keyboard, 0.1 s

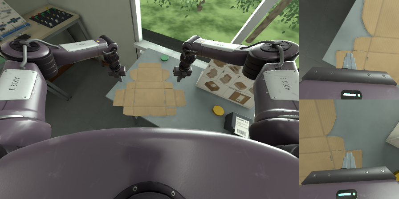R 217 604 464, 0 100 0, 100 0 0, 0. L -216 604 465, 0 100 -1, 100 0 -1, 0. Base. Head 0 63. Camera 701, 0 89 45, 100 0 0

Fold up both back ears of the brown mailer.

R> f5 L> f5
